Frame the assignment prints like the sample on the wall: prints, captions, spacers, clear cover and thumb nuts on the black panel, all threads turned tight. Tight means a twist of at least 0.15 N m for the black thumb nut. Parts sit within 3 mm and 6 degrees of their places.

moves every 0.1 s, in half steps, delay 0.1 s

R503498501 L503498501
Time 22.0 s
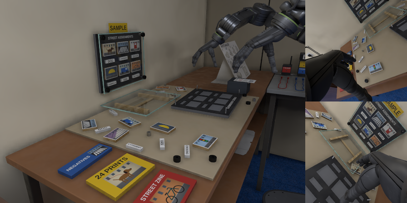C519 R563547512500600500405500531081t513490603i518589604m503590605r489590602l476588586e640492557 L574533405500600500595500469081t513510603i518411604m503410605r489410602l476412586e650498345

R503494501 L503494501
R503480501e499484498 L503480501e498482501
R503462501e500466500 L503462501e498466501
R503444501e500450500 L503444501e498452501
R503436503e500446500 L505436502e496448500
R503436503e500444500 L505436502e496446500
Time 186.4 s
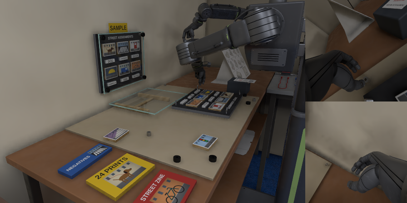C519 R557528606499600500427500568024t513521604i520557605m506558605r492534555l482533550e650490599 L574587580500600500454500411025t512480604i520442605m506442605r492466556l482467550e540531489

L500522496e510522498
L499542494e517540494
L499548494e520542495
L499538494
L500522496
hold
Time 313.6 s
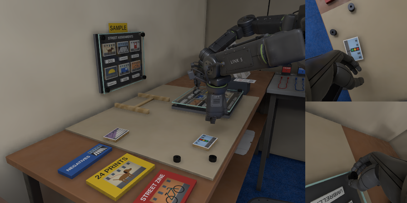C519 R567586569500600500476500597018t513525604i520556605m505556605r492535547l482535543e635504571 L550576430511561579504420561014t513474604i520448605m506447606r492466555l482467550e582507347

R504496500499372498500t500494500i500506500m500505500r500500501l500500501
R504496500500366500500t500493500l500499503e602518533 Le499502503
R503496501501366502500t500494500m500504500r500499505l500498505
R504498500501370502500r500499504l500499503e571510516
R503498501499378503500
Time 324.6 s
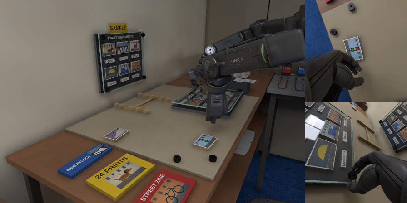C519 R567586570502600502424503436029t513519604i520560605m505561605r492534555l482533550e650513576 L551576430511561579504421561014t513474604i520448605m506447606r492466555l482467550e582507347

R499496494495366504500t500501500i500501500m500499500r500500501l500500501e387532459
R499496494496370502500t500506499i500497500m500496500r500500499l501500500
R500494496498406501500t500497501i500501501m500500501r500500501l500500501
R500494496500446500500
R504496498i500501500
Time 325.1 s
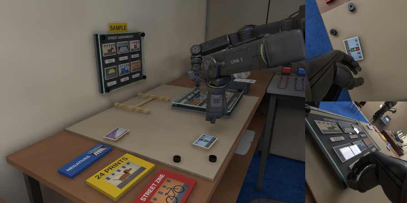C519 R567585569500600500489500401024t513521605i520558606m505558605r492534555l482533550e632518569 L550576430511561579504421561014t513474604i520448605m506447606r492466555l482467550e582507347

hold
hold
hold
R502502499t500507500i500495500m500495500
R502506499
Rm500494500
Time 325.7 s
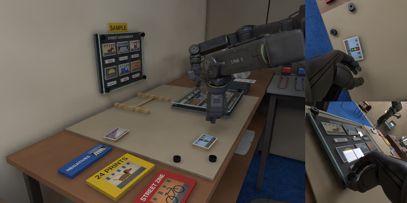C519 R567585569500600500492500400021t513523605i520556605m505556606r492534556l482533550e631518568 L551576430511561579504421561014t513474604i520448605m506447606r492466555l482467550e582507347

R502504499500508500500t500503499i500500499m500499499
R502502499500542500500t501510497i499497499m500497498r500500498l501500499
R502502499500582500500t501516494i499494498m500495497l501500498e574484537
R504500498500614500500t502517494i499493498m499494497r500500497
R505498498501628502500t503517494i499492498m499493498l501500498
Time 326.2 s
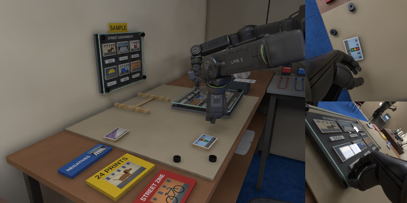C519 R567586570501600501466501406014t512527604i520554605m506553604r492534554l482533549e640516573 L551576430512561579504421561014t513474604i520448605m506447606r492466555l482467550e582507347

R505498498499630503500r500500498l501500498
R504498498499626503500i499491498r500500498e572458523
R503498497497614503500r500500498l500500498
R503498497498598505500
R502498495498586505500i498491497r500500498l500500498e517476503 Le500500500
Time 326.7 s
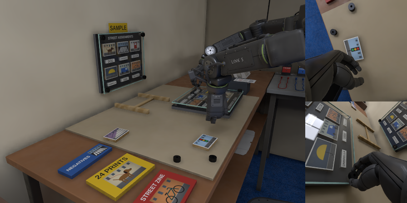C519 R567586570502600501406503465013t512528604i520554605m505553605r492533551l483533546e654508578 L551576430511561579504421561014t513474604i520448605m506447606r492466555l482467550e582507347

R502498495497580503500
R502498495498588501500r500500498l500501498
R501498497500602500500
R501498497501618502500
R500498500503628503500i499490497m500492497r500501499l500501499
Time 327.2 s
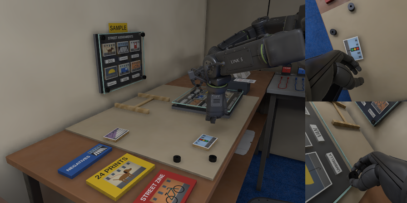C519 R568586569502600499403503526013t511528604i520555605m504554605r492533549l482534544e655509578 L551576430511561579504421561014t513474604i520448605m506447606r492466555l482467550e582507347

R500498500503634503500t505514496e428518482
R500498500503636503500e407510474
R499498498503638501500e392494465
R501498497502630499500t503512496i499493498m500495498r500501500e381474455
R501496497504594498500t501505499i500498500m500499500e403464460
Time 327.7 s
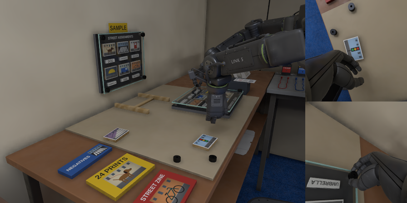C519 R567586569499600498463501593013t512527604i520554605m504552605r492534548l482535543e638509573 L551576430511561579504421561014t513474604i520448605m506447606r492466555l482467550e582508347

R502494499504548498500t500500499i500501500m500501500r500499500
R503492501504482498500t500499500i500502500m500501500r500499500e497476499
R503492501501426497500t501499500i500502500m500502500e541478519
R504494500499390498500t501498500i500503500m500502500e582496536
R504496500500372500500t500494500i500506500m500506500r500500501l500500501
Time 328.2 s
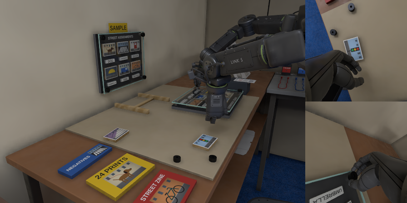C519 R567586569500600500468500595019t512525604i520556605m504555605r492534548l482535543e638504573 L551576430511561579504421561014t513474604i520448605m506447606r492466555l482467550e582508347

R504496500500366500500t500492500m500506500r500500503l501498502
R503496501501366502500i500503500r500499503l500499504e589512523 Le499502503
R503498501500370500500t501497500m501502500r499500505l500499503
R503498503499378503500e543508509
R502496504500394504500l500500501e524508505 Le495494504
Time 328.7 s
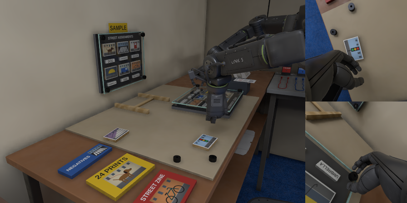C519 R568586569503600500406503533032t512517604i520562605m505561605r492533552l482533547e654505578 L551576430511561579504421561014t513474604i520448605m506447606r492466555l482467550e582508347

R498494505500408504500r500500502l500500501
R498494505500418504500l500500501
R497496503500418504500r500500502l500500501
R498496501499406503500l500500501
R499496498499392503500t500503500i500497500m500497500l501500502
